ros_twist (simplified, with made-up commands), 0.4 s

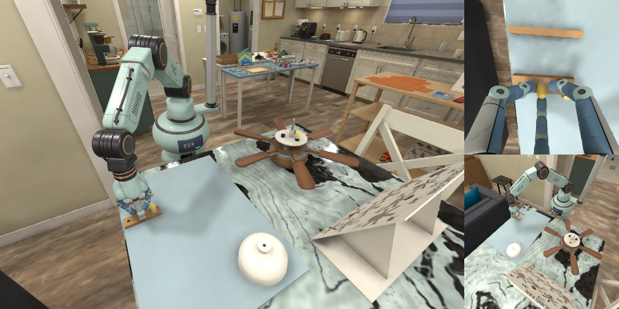R 506 -334 45, 1 -1 -100, 43 90 0, 24, tips 0 -20 146, 18 10 146, -17 10 146. Base. Camera 1042 -300 574, -71 41 -57, 50 86 0

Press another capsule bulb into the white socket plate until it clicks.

twist: {linear: {x: 0.000, y: 0.000, z: 0.000}, angular: {x: 0.00, y: 0.00, z: 0.00}}
gripper: {position: 0.000}
thumb: {thumb_x: 0.000, thumb_y: 0.012, thumb_z: 0.000}
index: {index_x: -0.008, index_y: -0.004, index_z: 0.000}
middle: {middle_x: 0.008, middle_y: -0.007, middle_z: 0.000}
cmd_vel: {linear: {x: 0.000, y: 0.000}, angular: {z: 0.000}}
